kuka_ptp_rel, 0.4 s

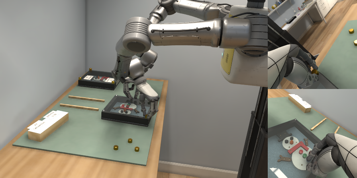R joints 87 60 -121 108 -137 22 -89, 527 -213 70, -19 17 -97, 96 24 -15, 5, tips 17 40 134, 26 61 136, 7 61 135, -11 44 71. L joints 88 13 -116 73 -53 76 34, 433 -21 67, 1 -1 -100, 89 -46 1, 5, tips 17 -41 134, 27 -66 136, 5 -57 133, -11 -46 61. Torso joints 804. Base. Camera 353 1172 635, 12 -93 -35, -99 -15 6

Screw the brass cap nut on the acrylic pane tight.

R: PTP_REL {A1 0.04, A2 -0.11, A3 -0.03, A4 -0.07, A5 0.09, A6 0.01, A7 -0.01}
R: GRIP(10.5)
L: PTP_REL {A1 1.13, A2 -2.14, A3 -0.63, A4 -0.42, A5 -2.87, A6 2.47, A7 -5.58}
L: GRIP(0.0)
L: SET_index({index_x -0.7, index_y 0.8, index_z -1.1})
L: SET_middle({middle_x 0.7, middle_y -0.4, middle_z 1.1})
